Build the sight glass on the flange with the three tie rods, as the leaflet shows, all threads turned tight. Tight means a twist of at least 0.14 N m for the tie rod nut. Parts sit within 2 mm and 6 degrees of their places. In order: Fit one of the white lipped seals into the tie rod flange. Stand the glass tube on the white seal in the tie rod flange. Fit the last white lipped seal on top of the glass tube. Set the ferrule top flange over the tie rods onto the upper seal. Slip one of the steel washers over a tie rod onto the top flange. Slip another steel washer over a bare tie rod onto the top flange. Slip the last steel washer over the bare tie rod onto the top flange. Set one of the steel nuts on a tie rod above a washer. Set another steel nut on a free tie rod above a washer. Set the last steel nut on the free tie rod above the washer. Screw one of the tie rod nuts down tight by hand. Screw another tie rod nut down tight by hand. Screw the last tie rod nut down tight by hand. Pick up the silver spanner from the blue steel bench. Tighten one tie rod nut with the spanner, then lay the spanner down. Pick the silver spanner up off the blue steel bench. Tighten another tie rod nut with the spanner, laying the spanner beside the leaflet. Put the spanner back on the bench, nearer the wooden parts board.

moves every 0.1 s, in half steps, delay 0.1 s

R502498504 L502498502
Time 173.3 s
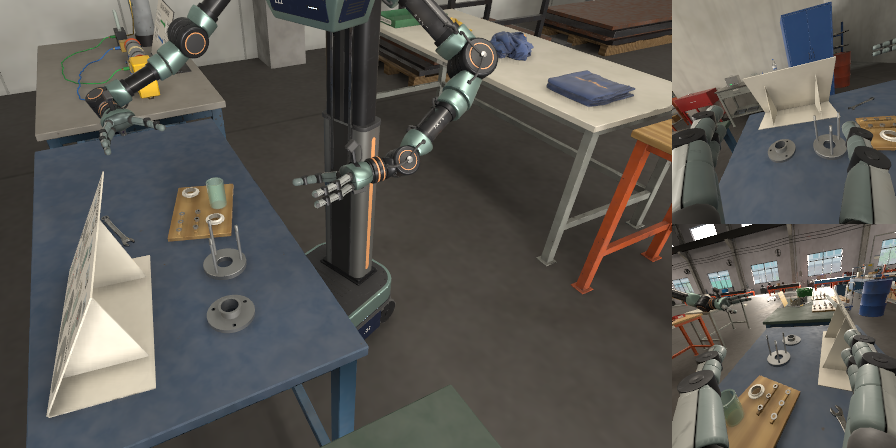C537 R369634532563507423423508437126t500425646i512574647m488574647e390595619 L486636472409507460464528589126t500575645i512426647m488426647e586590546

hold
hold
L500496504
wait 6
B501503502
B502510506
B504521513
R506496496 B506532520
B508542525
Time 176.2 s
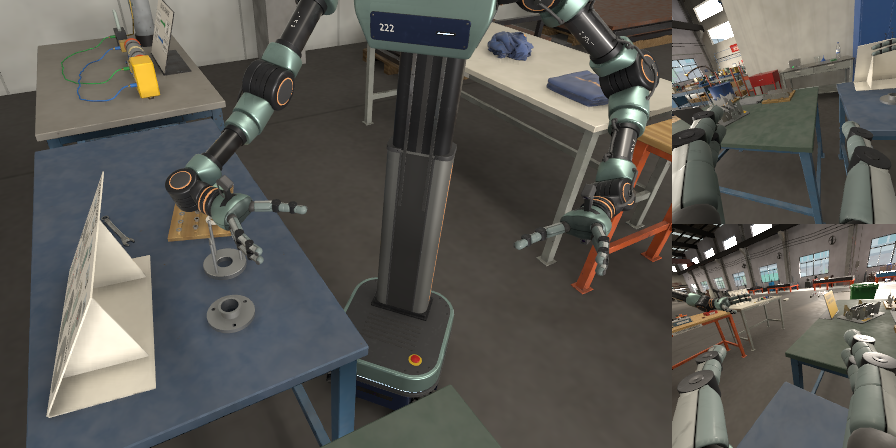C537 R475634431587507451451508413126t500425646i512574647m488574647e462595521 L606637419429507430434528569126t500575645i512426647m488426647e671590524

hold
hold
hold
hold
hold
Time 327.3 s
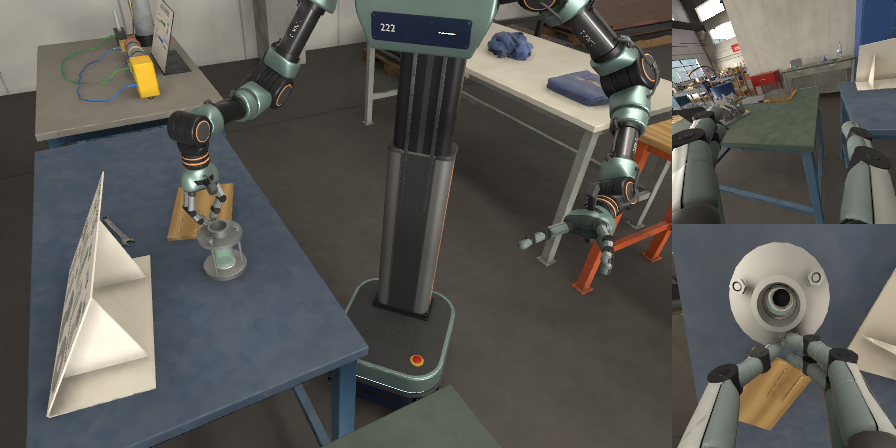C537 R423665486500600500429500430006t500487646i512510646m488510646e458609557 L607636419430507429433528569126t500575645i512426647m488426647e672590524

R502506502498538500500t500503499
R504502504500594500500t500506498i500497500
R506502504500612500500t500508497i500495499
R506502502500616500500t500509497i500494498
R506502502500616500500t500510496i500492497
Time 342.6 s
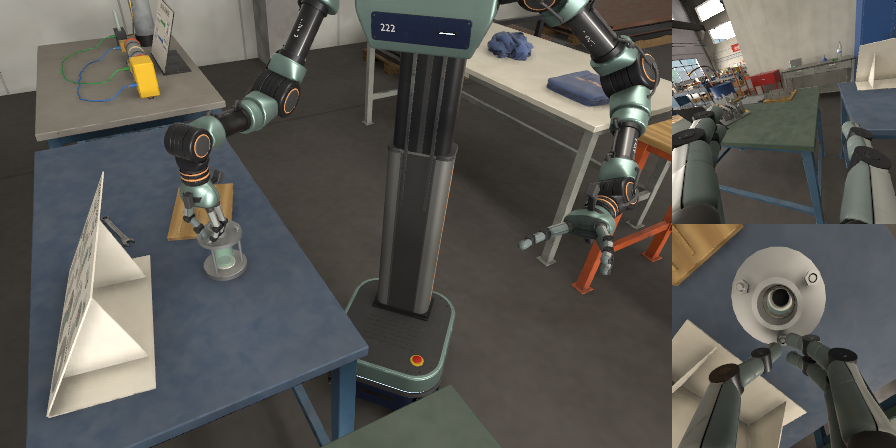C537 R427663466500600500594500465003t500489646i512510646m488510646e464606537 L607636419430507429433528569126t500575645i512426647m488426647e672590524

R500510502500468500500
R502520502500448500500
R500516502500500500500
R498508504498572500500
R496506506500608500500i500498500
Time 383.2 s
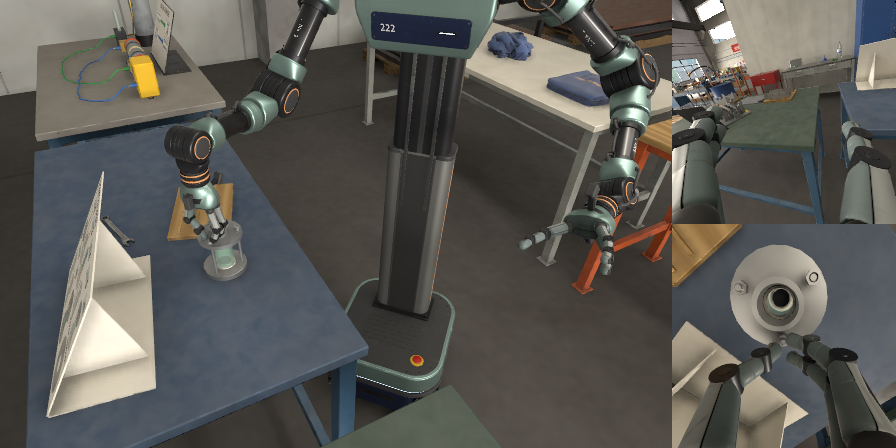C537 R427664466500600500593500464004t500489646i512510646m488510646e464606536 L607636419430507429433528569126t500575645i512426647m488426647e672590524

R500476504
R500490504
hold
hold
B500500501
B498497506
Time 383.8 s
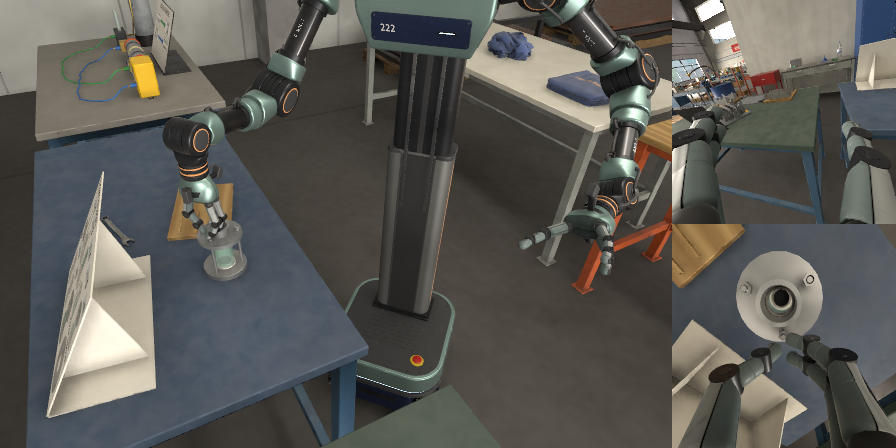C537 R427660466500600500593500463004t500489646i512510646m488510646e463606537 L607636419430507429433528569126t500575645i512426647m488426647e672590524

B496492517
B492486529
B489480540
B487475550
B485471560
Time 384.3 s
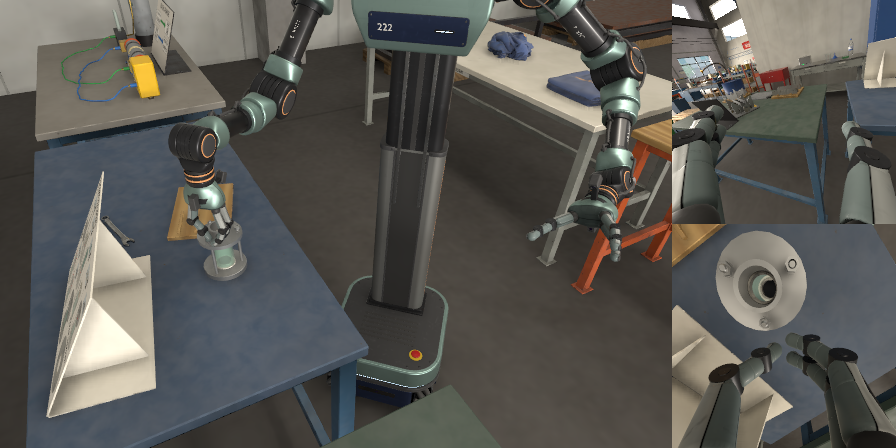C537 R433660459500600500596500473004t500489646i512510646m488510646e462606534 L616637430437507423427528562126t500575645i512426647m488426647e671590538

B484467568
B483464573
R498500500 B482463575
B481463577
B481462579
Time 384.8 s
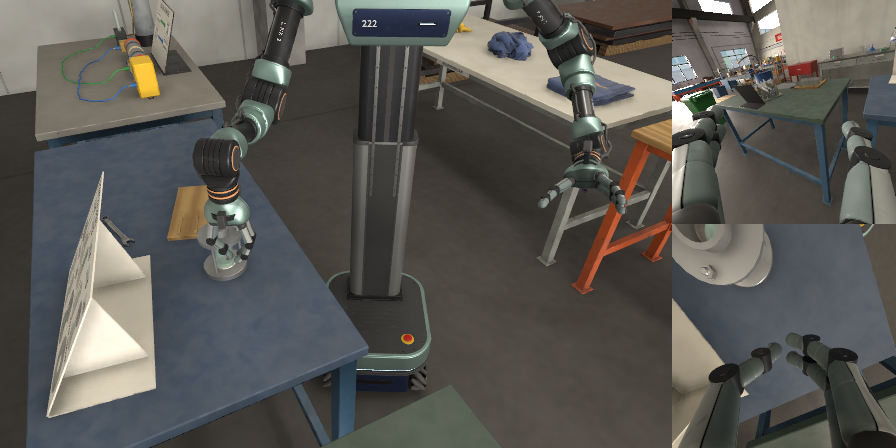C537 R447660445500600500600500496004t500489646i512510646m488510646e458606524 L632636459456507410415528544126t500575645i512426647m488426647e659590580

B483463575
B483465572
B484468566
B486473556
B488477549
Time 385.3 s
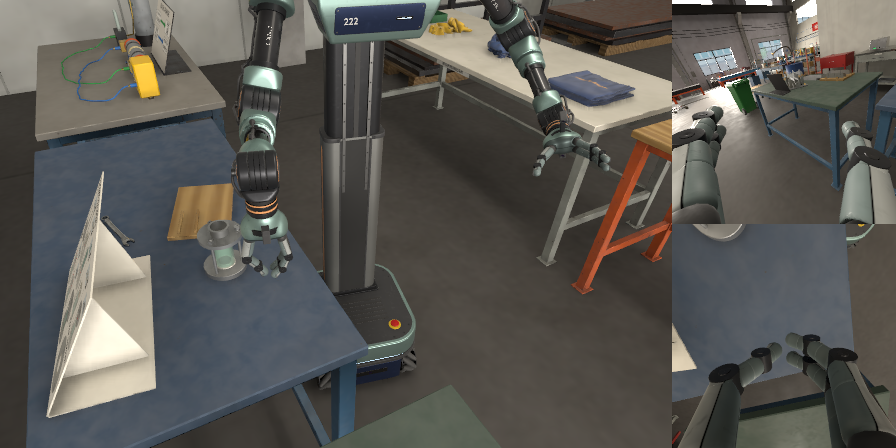C537 R469660433500600500597500525004t500489646i512510646m488510646e457606512 L641636501485507401406528517126t500575645i512426647m488426647e635590621

B490482539
B493487527
B497493514
hold
hold
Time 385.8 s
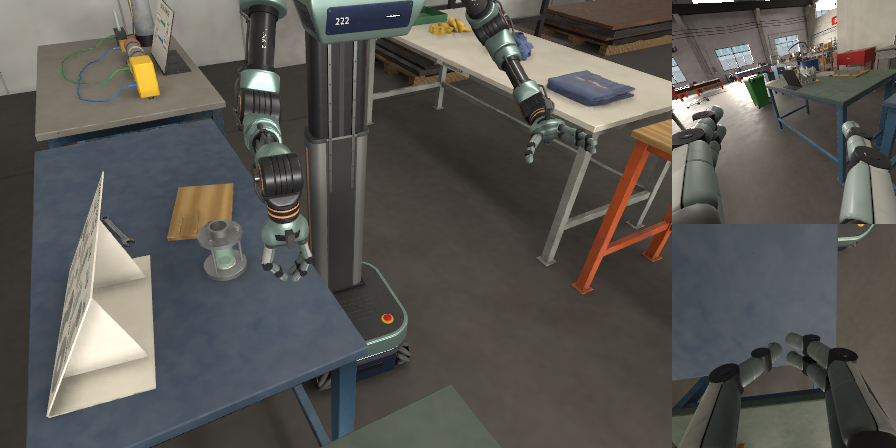C537 R477660430500600500594500535004t500489646i512510646m488510646e457606506 L642636516495507400404528506126t500575645i512426647m488426647e620590637

hold
hold
hold
hold
hold
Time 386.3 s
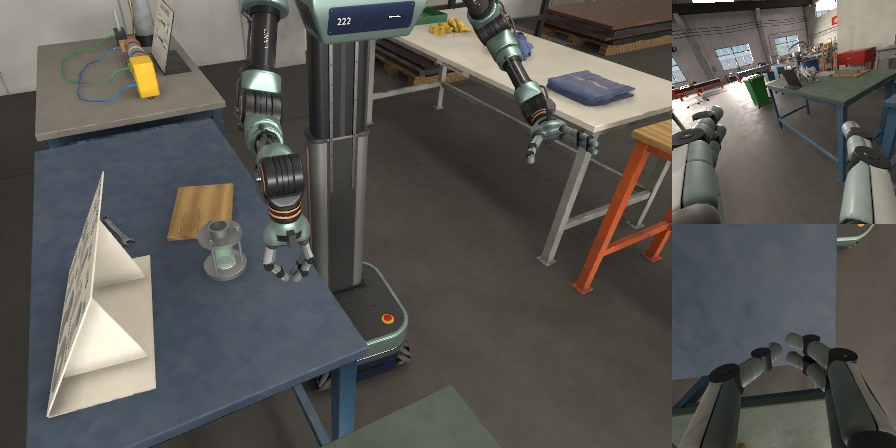C537 R478660430500600500594500535004t500489646i512510646m488510646e457606507 L643636515495507400404528507126t500575645i512426647m488426647e620590637

hold
hold
hold
R465498510496492500500
R431498519494484502500
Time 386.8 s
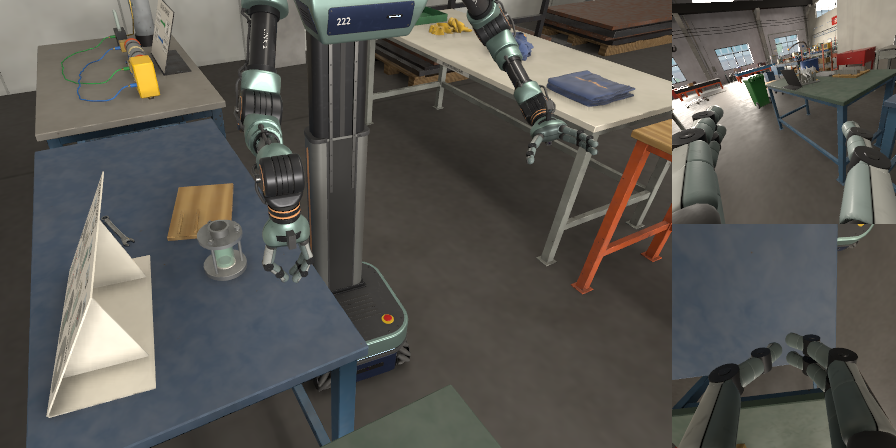C537 R478660430500600500593500536004t500489646i512510646m488510646e457606506 L642636515495507400404528507126t500575645i512426647m488426647e620590637

R406500530492476503500
R397500535490466505500
R393500547489456507500
R396498559491446509500
R408492578493428512500
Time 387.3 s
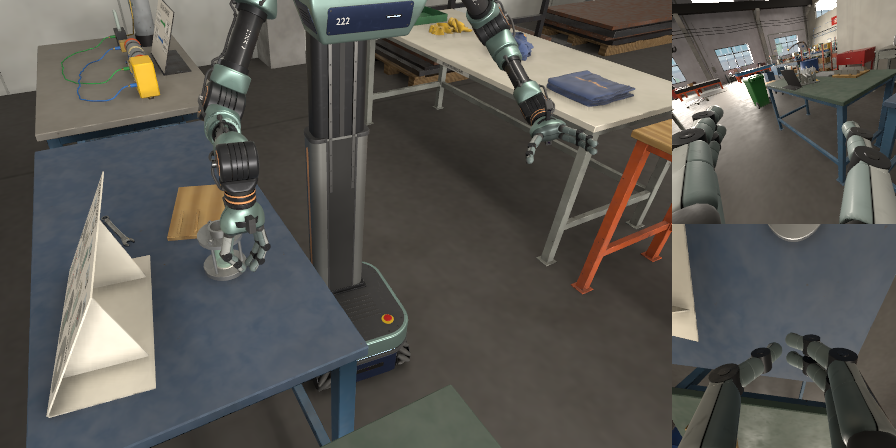C537 R452660439496599490578509562004t500489646i512510646m488510646e433607518 L642636516495507400404528507126t500575645i512426647m488426647e620590637

R431486596499414510500
R464480612506410506500
R494476618514412505500
R516480617518418501500
R525492608520432497500
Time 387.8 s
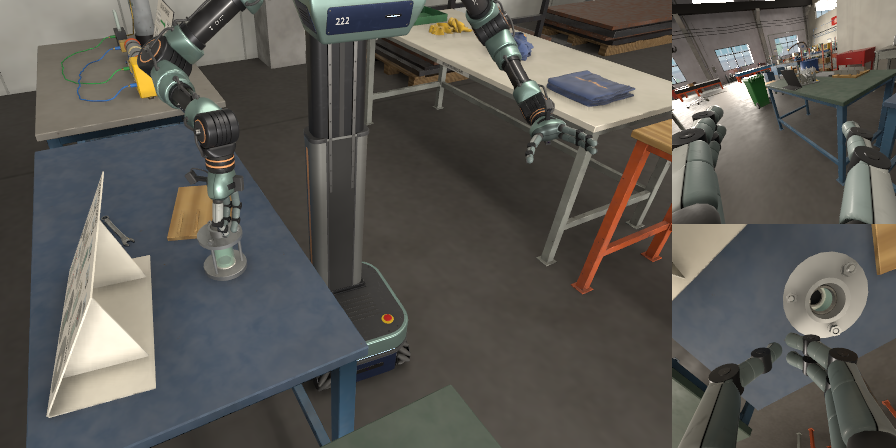C537 R441656466497600491511509599004t500489646i512510646m488510646e399587535 L642636516495507400404528507126t500575645i512426647m488426647e620590637

R519518571516458497500
R508540533508482499500
R501538510
R498522502502500500500
R498510500
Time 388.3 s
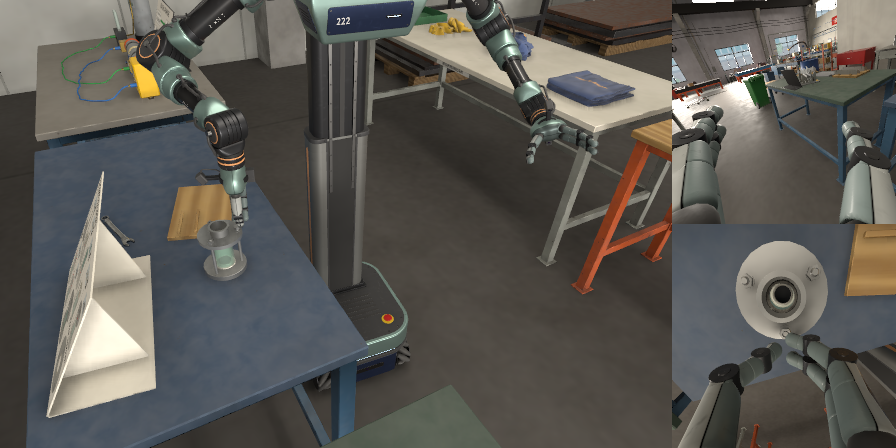C537 R444662479500600500484500599004t500489646i512510646m488510646e397585541 L642636516495507400404528507126t500575645i512426647m488426647e620590637

R500504500500500500500
hold
R500500502
hold
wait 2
R494510506500468500500
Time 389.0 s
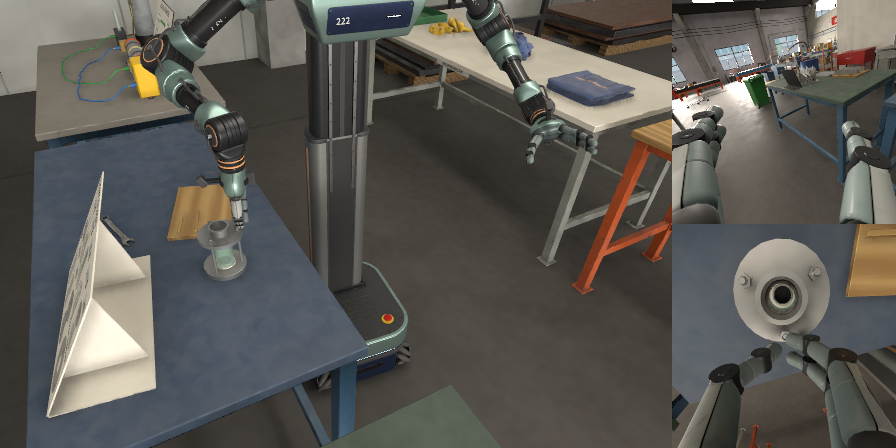C537 R444663479500600500483500599004t500489646i512510646m488510646e398588542 L642636516495507400404528507126t500575645i512426647m488426647e620590637

R487520509500450500500
R490518505500506500500
R492514497500576500500i500505505
R493512491500612500500i500507505
R493512491500620500500i500510506
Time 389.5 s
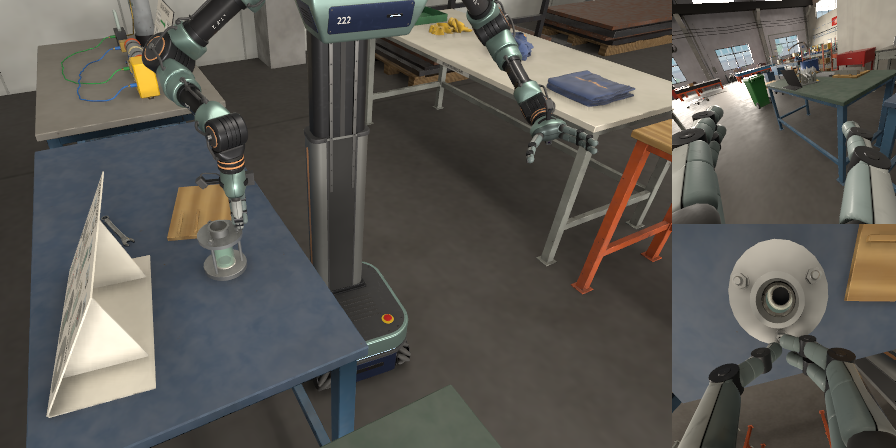C537 R443664480500600500489500599000t500489646i512504643m488510646e398588543 L643636516495507400404528506126t500575645i512426647m488426647e620590637

R492512493500620498500i500514507
R492510497500610498500i500518507
R492502499i500523508
R494496504502500500500i500523507
R500496506500442498500i500523507
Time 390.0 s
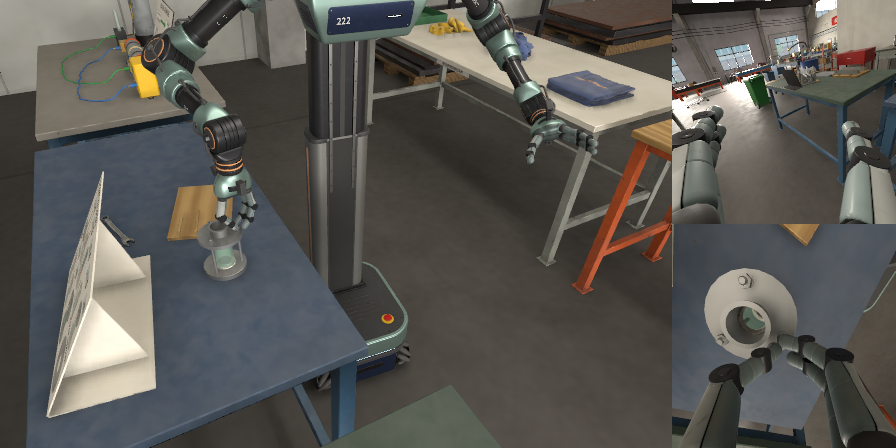C537 R443664478500600499572501570000t500489646i512503643m488510646e398587542 L642636516495507400404528507126t500575645i512426647m488426647e620590637

R501500508500406498500i500513504
R501498508500386500500i500493499
R501498508500384500500i500486497
R500506506500394500500i500486496
R498514506500412500500
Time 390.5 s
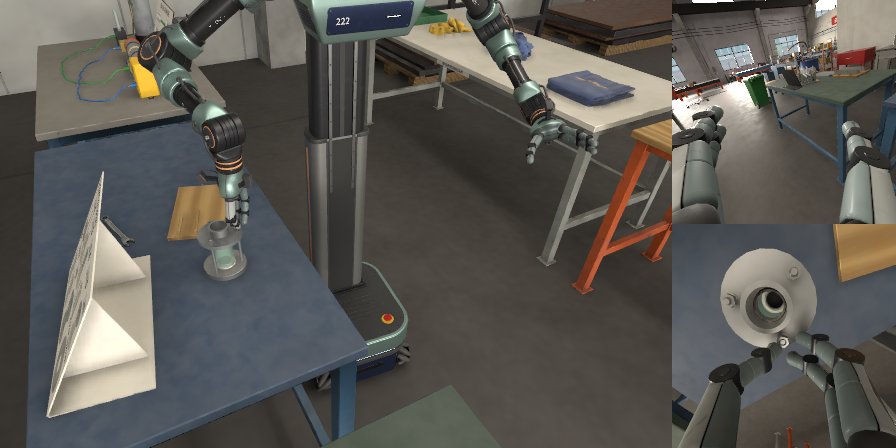C537 R443664480500600500500500600008t500489646i512518649m488510646e397586542 L642636516495507400404528507126t500575645i512426647m488426647e620590637

R498512502500484500500
R498508500500564500500i500495499
R496504496500610500500t500502499i500492498
R494502496500622500500t500504499i500490497
R492502495500620500500t500505498i500488496
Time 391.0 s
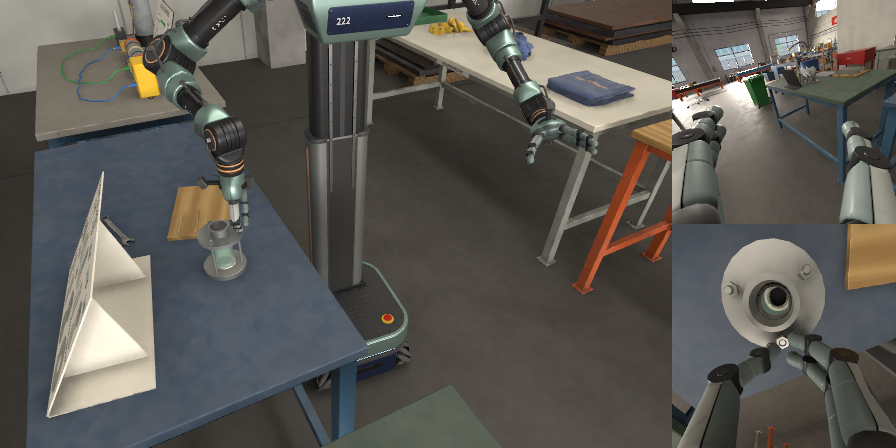C537 R443666480500600500496500600006t500488646i512512647m488510646e399589543 L642636516495507400404528507126t500575645i512426647m488426647e620590637

R492500497500614500500t500507497i500488495
R492494499500574500500t500509496i500487494
R494486504502512500500
R496486506500454502500
R498494506500412502500t500498501i500501500
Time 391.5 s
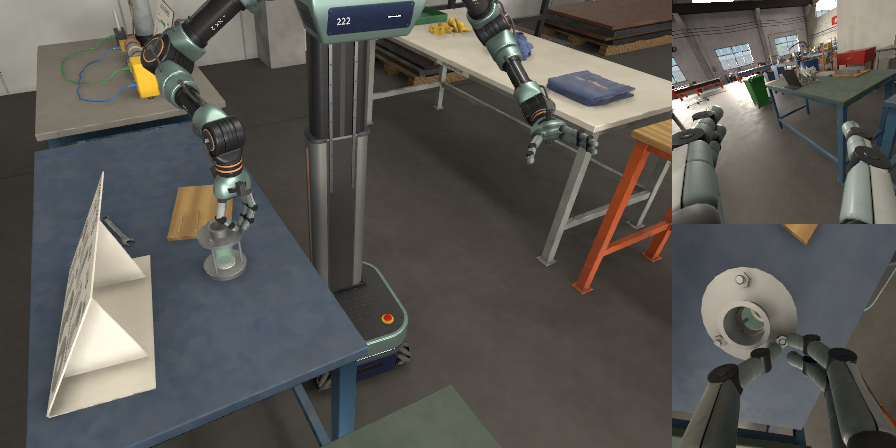C537 R443665478501600500570500572001t500491644i512509646m488510646e398587542 L642636515495507400404528507126t500575645i512426647m488426647e620590637

R498498506500390500500t500493503i500505502
R498498506500382500500t500490505i500508503
R498504506500388500500t500497502i500505502
R500512506500406500500t500501499i500501500
R500514504500466500500t500504498i500497499
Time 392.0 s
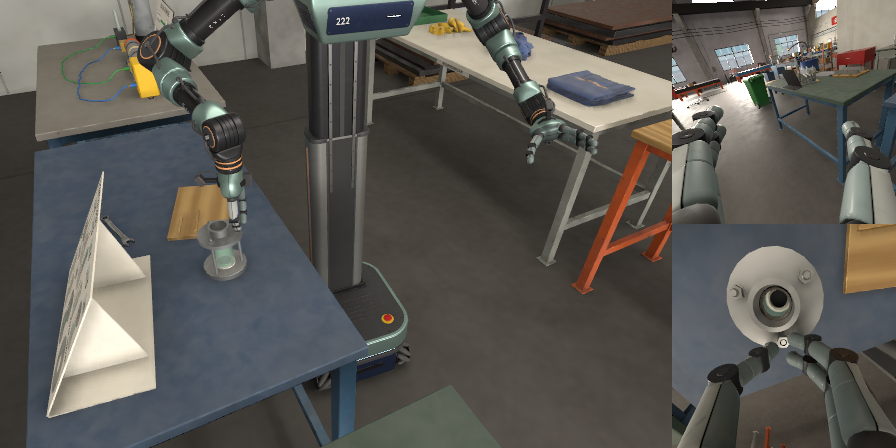C537 R442664480500600500484500599009t500485648i512513648m488510646e397586542 L642636515495507400404528507126t500575645i512426647m488426647e620590637

R500506498500550500500t500504498
R500500496500602500500t500506497i500495498
R498500496500620500500t500507497i500493498
R496498496500620500500t500508497i500491497
R496496498500616500500t500508497i500489496
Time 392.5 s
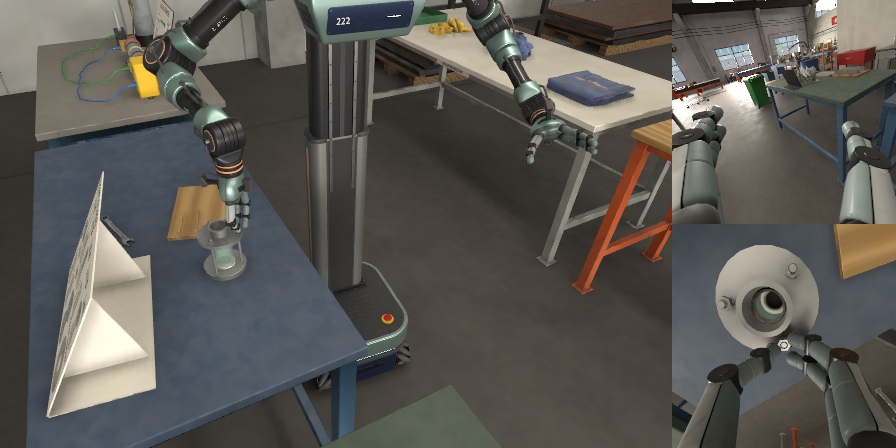C537 R442666479500600500525500597005t500488645i512512647m488510646e399589543 L642636516495507400404528507126t500575645i512426647m488426647e620590637

R498492500500580500500t500509497i500488495
R500486502500520500500i500486494
R502484504500460500500
R502490506498416500500
R500498506498392500500t500494502i500503501
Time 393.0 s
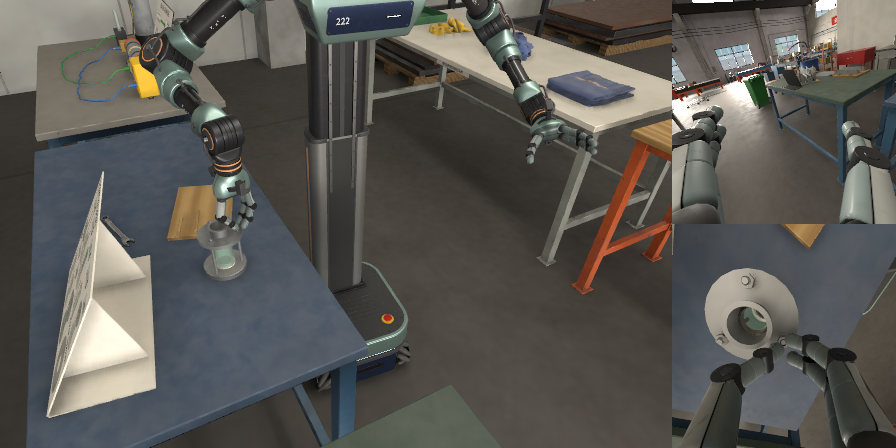C537 R442664478500600500569500573001t500492645i512509646m488510646e398587541 L642636515495507400404528507126t500575645i512426647m488426647e620590637

R500498506500384500500t500490503i500505502
R500502504500388500500t500488503i500508502
R498512506500402500500t500497501i500504501
R498514504500450500500t500503499i500500499
R500508500500534500500i500497499
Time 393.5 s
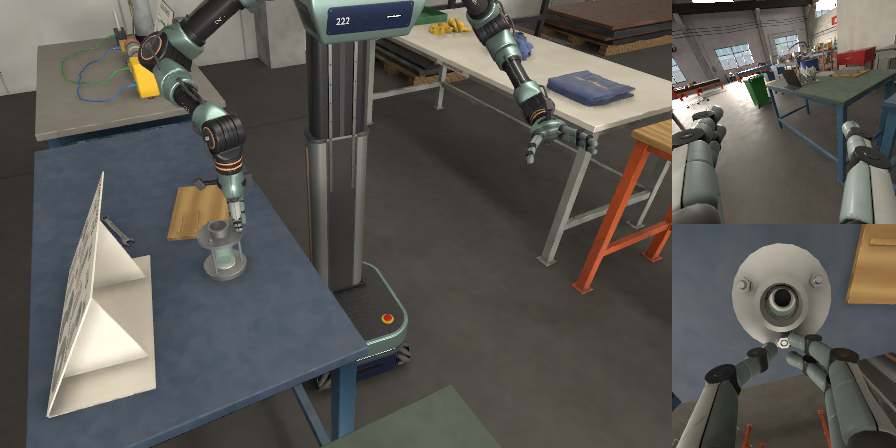C537 R442665480500600500471500596011t500484647i512513648m488510646e397587542 L642636515495507400404528507126t500575645i512426647m488426647e620590637

R502502496500594500500t500504499
R500500496500618500500t500505498i500496499
R498498496500618500500t500506498i500493499
R496498496500616500500t500508497i500491498
R496494498500590500500t500509497i500489497
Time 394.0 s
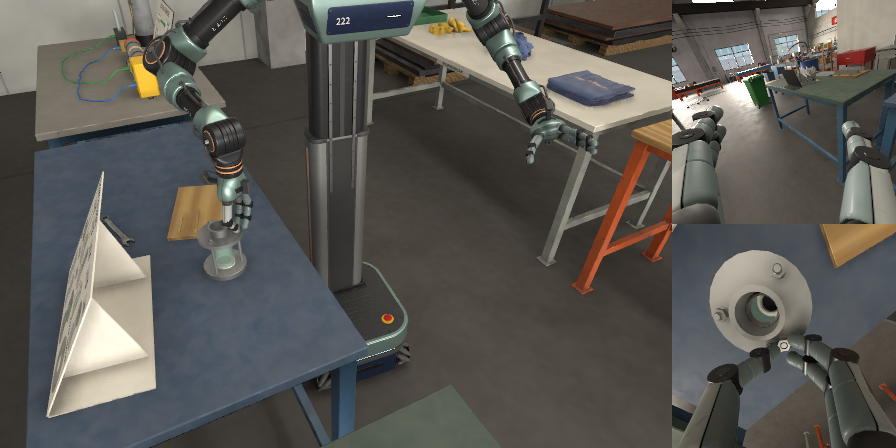C537 R442666479500600500532500595006t500488646i512512647m488510646e399589543 L642636516495507400404528507126t500575645i512426647m488426647e620590637

R500486500500532500500t500510497i500488496
R502484504500474500500i500486494
R502490506500426500500
R500496506498394500500t500493501i500502499
R500496506500382500500t500489502i500504499
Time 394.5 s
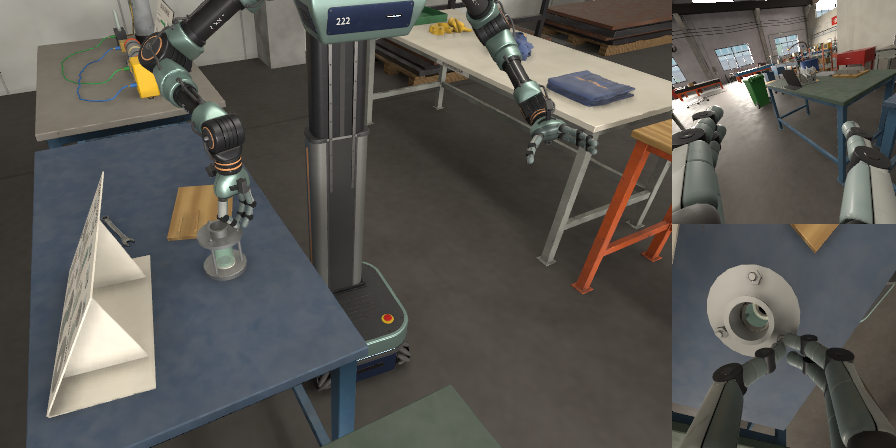C537 R442664479500600500553500585000t500494645i512507647m488510646e397587541 L642636516495507400404528507126t500575645i512426647m488426647e620590637

R498494506500394500500t500487502i500506499
R500496504500440500500t500497501i500504501
R500498502500478500500t500503499i500500501
Rt500506499
hold
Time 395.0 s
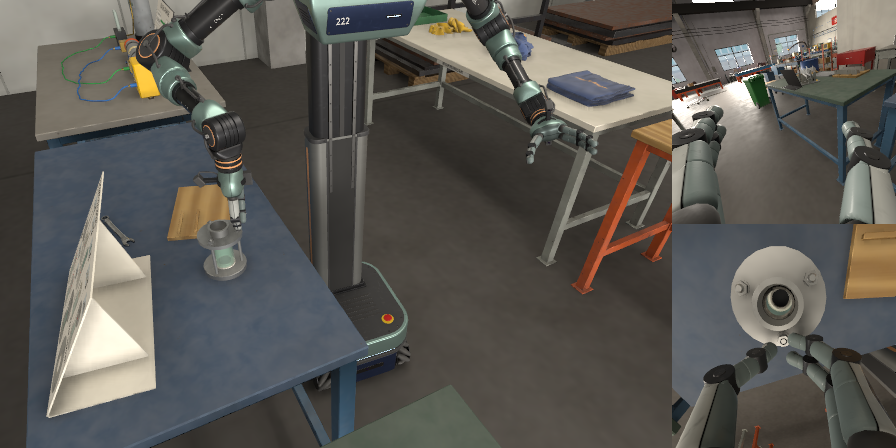C537 R442663480500600500484500599009t500485646i512512646m488510646e396585541 L642636515495507400404528507126t500575645i512426647m488426647e620590637

R500498502
Ri500499500
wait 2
R498510504498468500500
R498520506498446500500
R500514504500500500500
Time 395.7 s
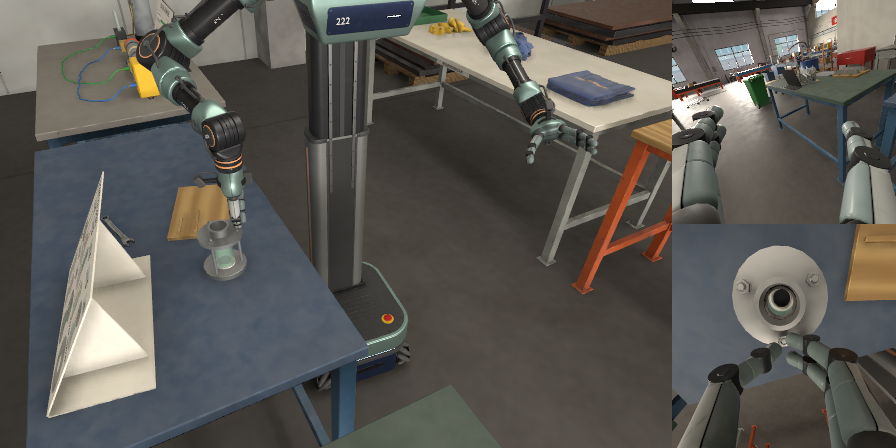C537 R442664480500600500476500597004t500489645i512510646m488510646e397586542 L642636516495507400404528507126t500575645i512426647m488426647e620590637

R500506500500576500500t500501500
R498504496500614500500t500503500i500496500
R498502496500622500500t500505499i500495499
R496500496500620500500t500507499i500493499
R496498498500610498500t500508497i500492497
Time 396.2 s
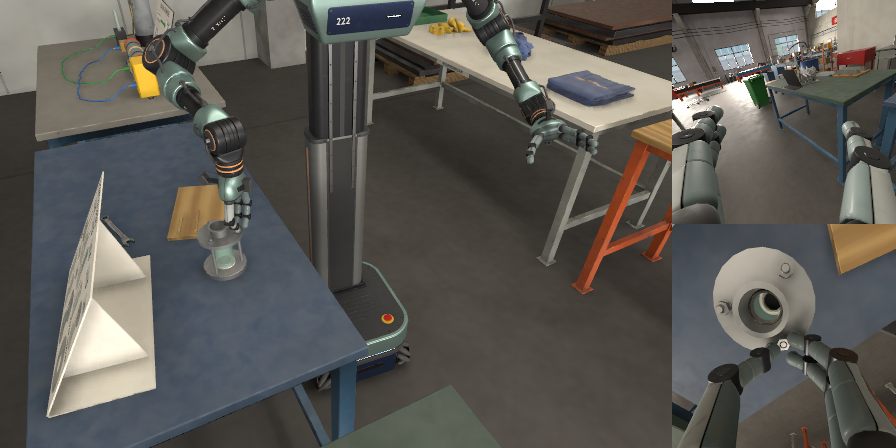C537 R443666479500600499532501595006t500488646i512511648m488510646e399589543 L642636516495507400404528507126t500575645i512426647m488426647e620590637

R496492500500558498500t500509496i500490496
R500486504500496500500
R502486506500440500500
R502492506500404500500
R500498506500386500500t500493502i500504500
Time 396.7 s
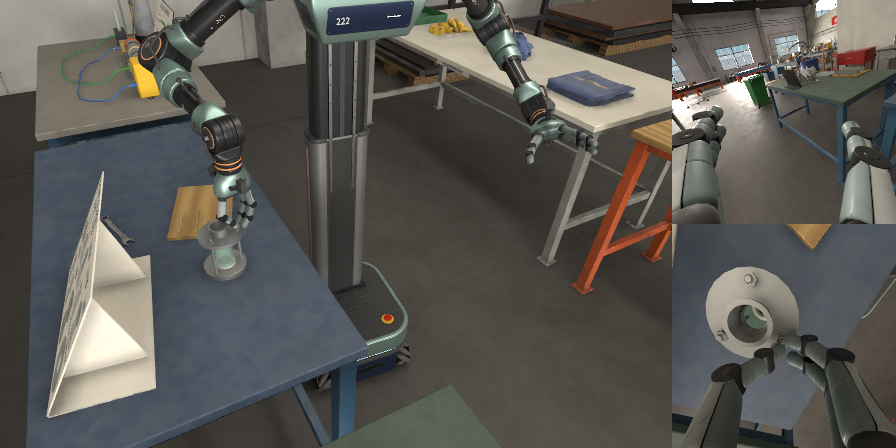C537 R442664479500600500565500576000t500493644i512508646m488510646e397586542 L642636515495507400404528507126t500575645i512426647m488426647e620590637

R499498508500382500500t500489503i500506501
R500506506500392500500t500488503i500508501
R500514504500414500500t500498501i500503501
R500512502500484500500t500504499i500499500
R500504498500564500500i500496500
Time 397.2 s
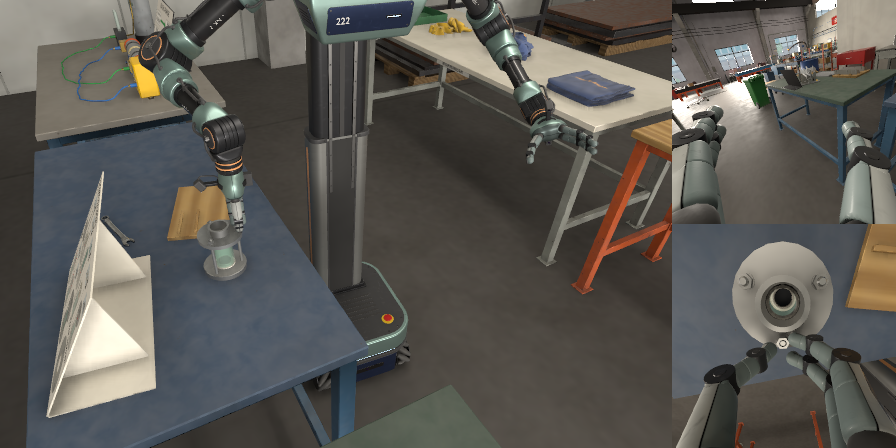C537 R442665480500600500466500594011t500483647i512513647m488510646e398587543 L642636516495507400404528507126t500575645i512426647m488426647e620590637

R500500496500608500500t500504499
R498498496500618500500t500506498i500496499
R496498496500620500500t500508497i500494498
R496498498500612500500t500509497i500492497
R498492500500570500500t500510496i500490496
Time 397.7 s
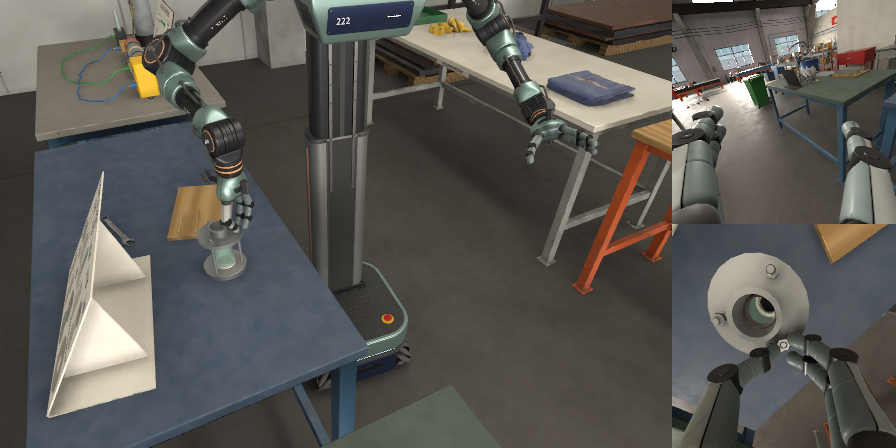C537 R442666479500600500538500592007t500487646i512512647m488510646e399588543 L642636516495507400404528507126t500575645i512426647m488426647e620590637

R500484502500508500500t500511496i500488495
R502484506500452500500i500487495
R501492508500410500500
R499498508500390500500t500493502i500502501
R500498506500382500500t500489503i500505502
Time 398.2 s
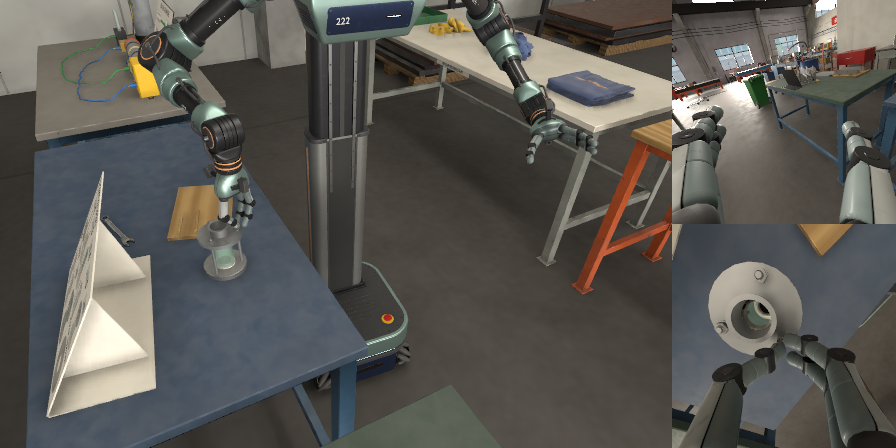C537 R442664479500600500544500590000t500494644i512507646m488510646e397586542 L642636516495507400404528507126t500575645i512426647m488426647e620590637

R500504506498390500500t500485503i500508502
R500512506498406500500t500496501i500504501
R500512504500468500500t500503499i500499499
R500506498500548500500t500507498i500497499
R500500496500602500500t500505499
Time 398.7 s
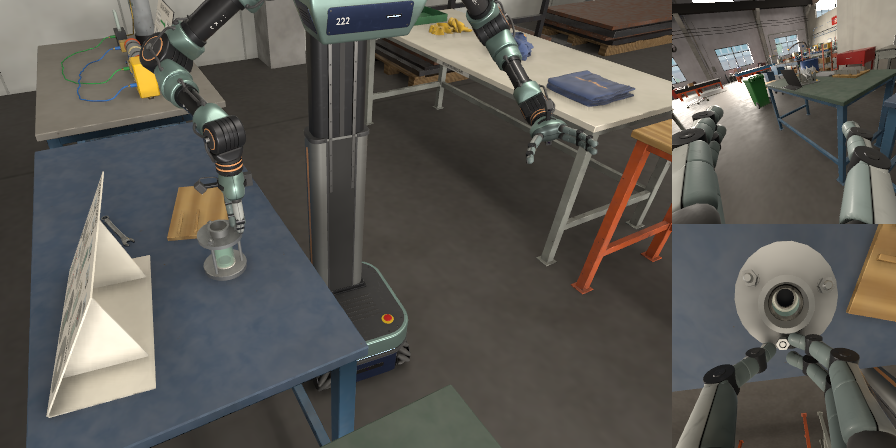C537 R442666480500600500467500594010t500484647i512513648m488510646e398587543 L642636516495507400404528507126t500575645i512426647m488426647e620590637

R498500496500618500500t500506498i500497499
R496498496500620500500t500508498i500495498
R496498496500616500500t500510497i500493498
R498494500500580500500t500511496i500491497
R500486502500522500500t500511496i500489496
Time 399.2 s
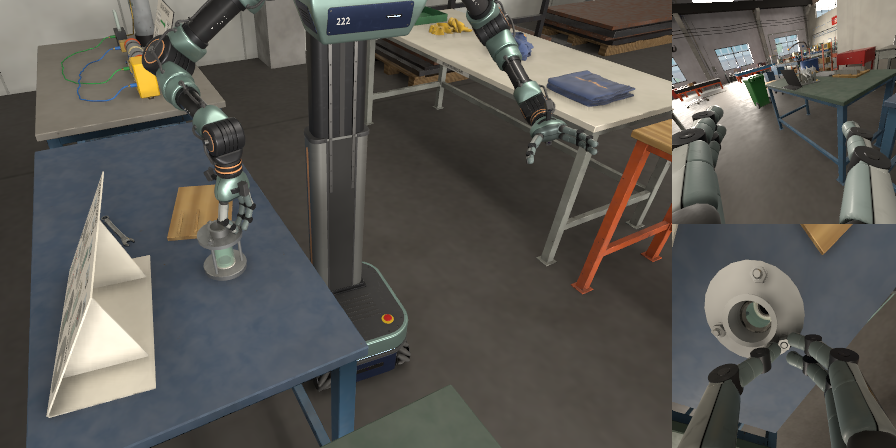C537 R442666479500600500554500584006t500488646i512512647m488510646e399589543 L642636515495507400404528507126t500575645i512426647m488426647e620590637

R502484506500462500500i500487495
R501488508500416500500
R499496508500392500500t500493501i500502500
R500498506500380500500t500489502i500504501
R500502506500386500500t500485503i500506502
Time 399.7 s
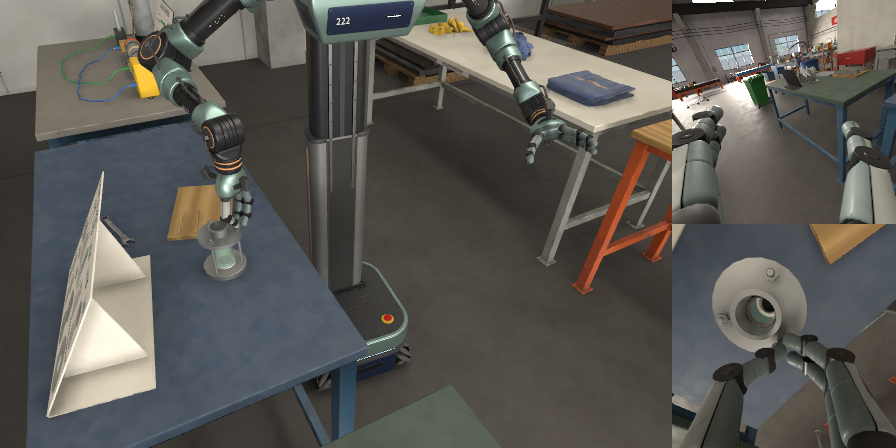C537 R442664479500600500529500596000t500494644i512507646m488510646e397586542 L642636516495507400404528507126t500575645i512426647m488426647e620590637

R500512506500404500500t500496501i500503501
R500514504500450500500t500503500i500499500
R500506500500534500500t500507499
R500502496500596500500
R498500496500618500500t500506499i500497499
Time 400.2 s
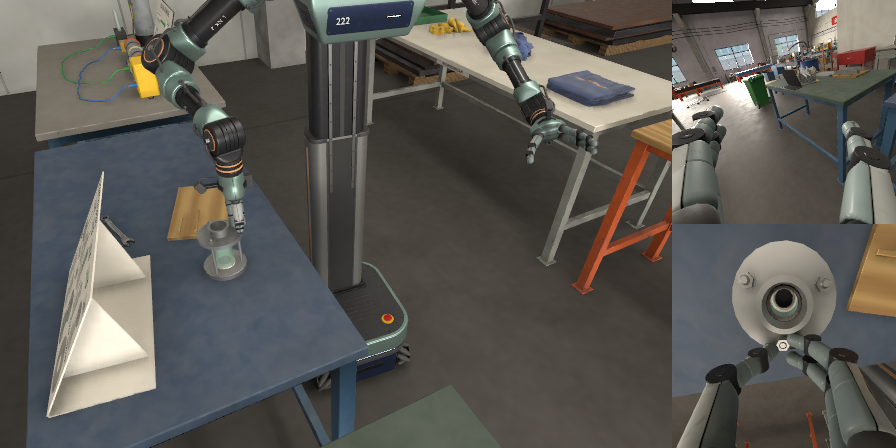C537 R442666480500600500469500595008t500485646i512511647m488510646e398588543 L642636516495507400404528507126t500575645i512426647m488426647e620590637

R498498496500618500500t500508497i500495498
R496498496500614500500t500510496i500493497
R496494498500590500500t500511495i500492496
R498488502500534500500t500511495i500490496
R502484504500474500500t500511495i500488495
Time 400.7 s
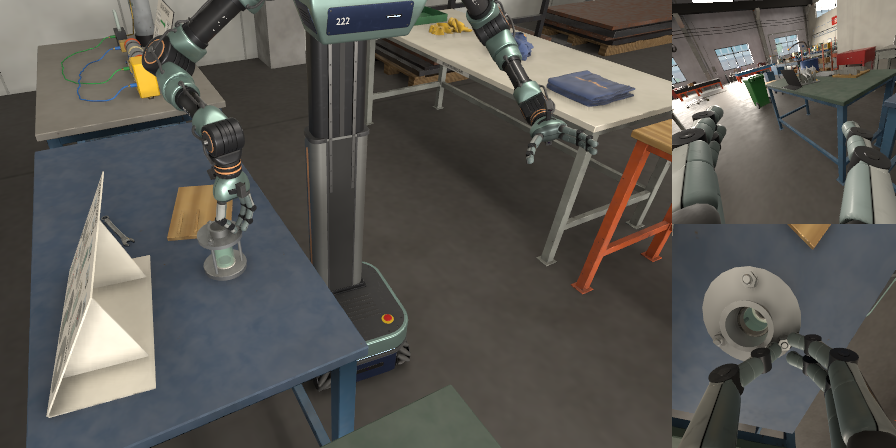C537 R442666478500600500570500571005t500489646i512512647m488510646e399588542 L642636515495507400404528507126t500575645i512426647m488426647e620590637

R503488508500424500500
R501494508498394500500t500492503i500501501
R499494508500382500500t500487504i500503501
R500494506500396500500t500491503i500505502
R500496502500438500500t500499501i500502501
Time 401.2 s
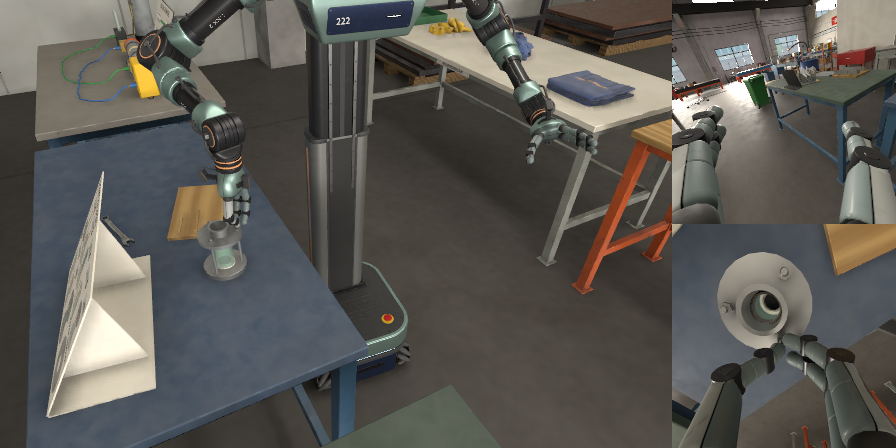C537 R442664480500600500511500599002t500490645i512508646m488510646e397585542 L642636516495507400404528507126t500575645i512426647m488426647e620590637

Rt500504499
hold
hold
hold
R500510504500468500500
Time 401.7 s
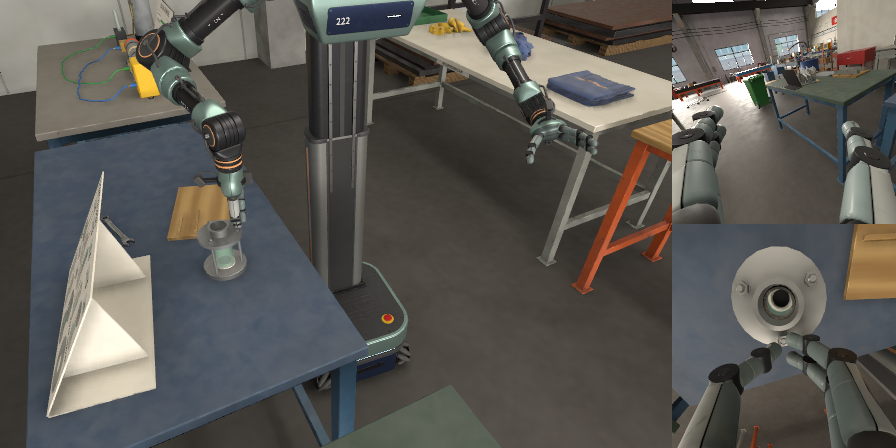C537 R442663480500600500484500599004t500489646i512510647m488510646e396585541 L642636516495507400404528507126t500575645i512426647m488426647e620590637

R500520506500448500500
R500516502500504500500
R500506498500576500500i500498499
R498504496500612500500t500503499i500496498
R496502496500618500500t500504499i500494497
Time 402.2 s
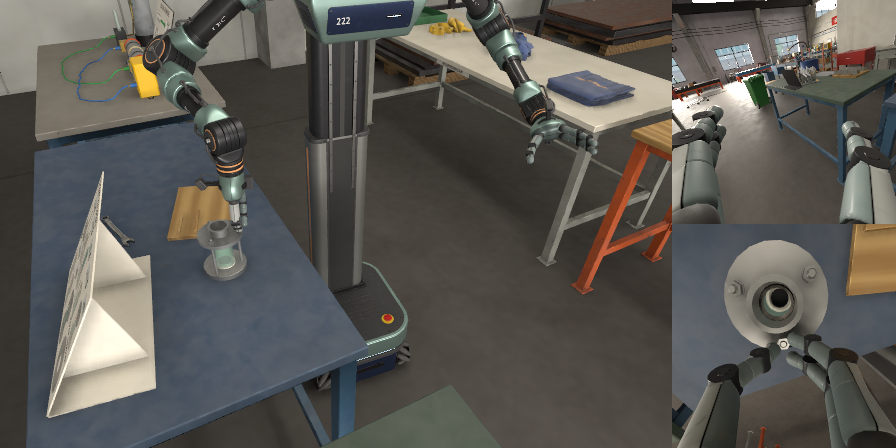C537 R443666480500600500500500600006t500488646i512512647m488510646e399589543 L642636516495507400404528507126t500575645i512426647m488426647e620590637

R496500498500616500500t500505498i500492496
R496498498500608500500t500507498i500491496
R496490500500558500500t500508497i500490496
R498484502500498500500
R502486506500440500500
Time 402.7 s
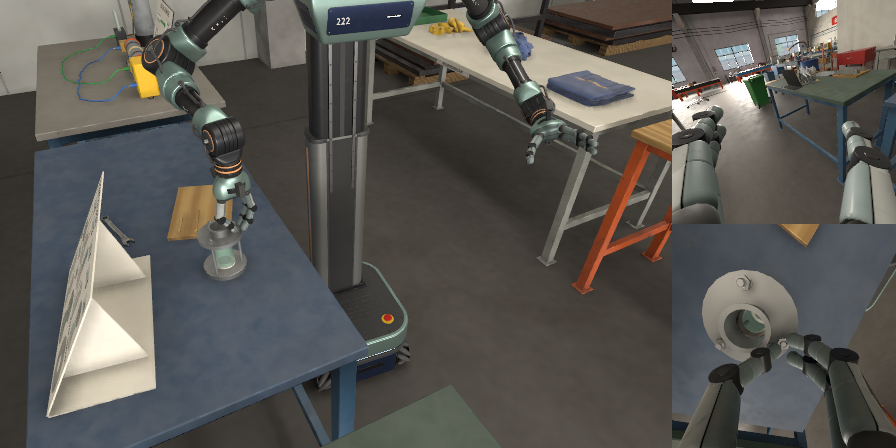C537 R442665478500600500571500570003t500489646i512510646m488510646e399588542 L642636515495507400404528507126t500575645i512426647m488426647e620590637

R502494506500404500500t500497501i500502501
R500498506500388500500t500493502i500505502
R499500508500382500500i500506503
R499506508500392500500t500498501
R500514504500414498500t500501500i500501501
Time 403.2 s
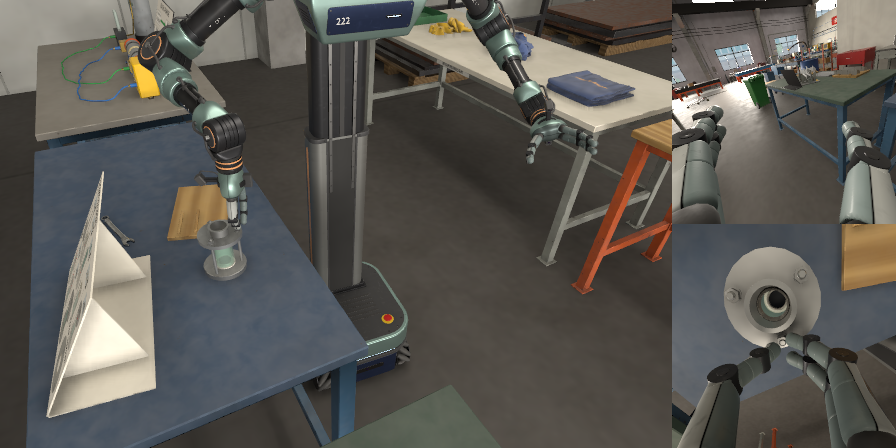C537 R442664480499600500488500599006t500487646i512511647m488510646e397586542 L642636516495507400404528507126t500575645i512426647m488426647e620590637

R500512502500484498500t500503499i500499499
R500506498500562500500t500504499i500498499
R498502496500608500500t500506498i500495498
R498500496500620500500t500508497i500494497
R496500498500618500500t500508497i500492497
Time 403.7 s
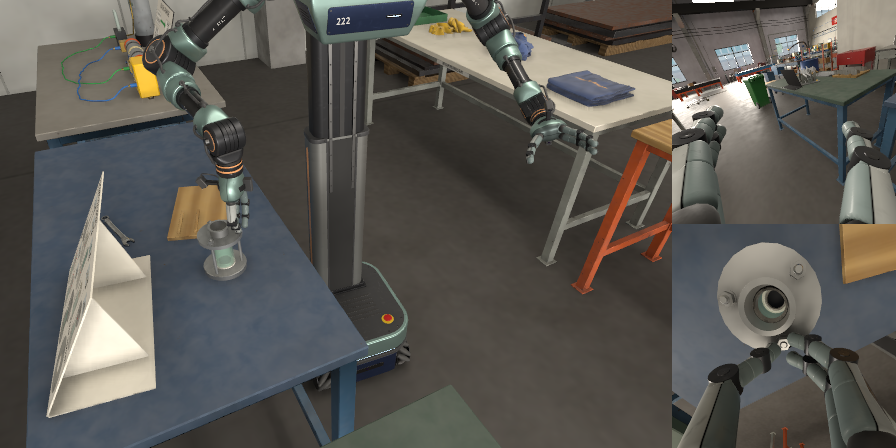C537 R442666479500600500517500599006t500488646i512512647m488510646e399589543 L642636516495507400404528507126t500575645i512426647m488426647e620590637

R496498498500616500500t500509496i500490496
R496492500500568500500t500510496i500489496
R500484504500508500500
R502484506500450500500
R501492508500410500500
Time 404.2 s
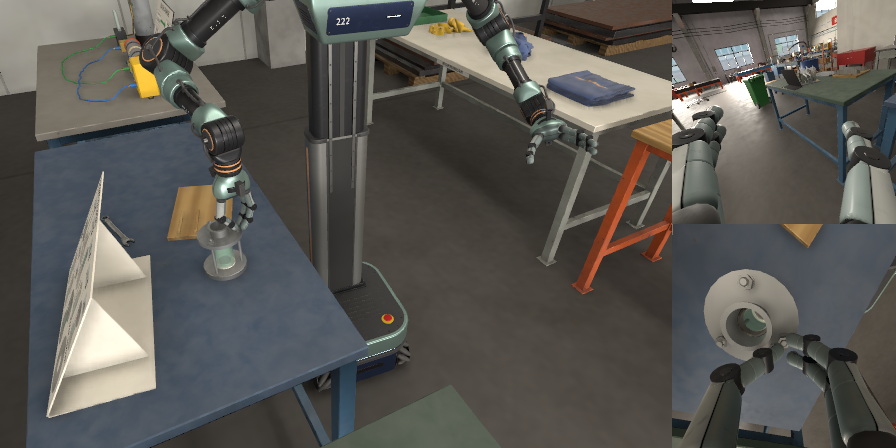C537 R442664479500600500566500575000t500493644i512508646m488510646e398587542 L642636515495507400404528507126t500575645i512426647m488426647e620590637

R500498506500390500500t500493502i500503501
R500498506500382500500t500489503i500506502
R500504506498388500500t500487504i500508503
R500512506498408500500t500497501i500503501
R500512504500470500500t500504499i500499499
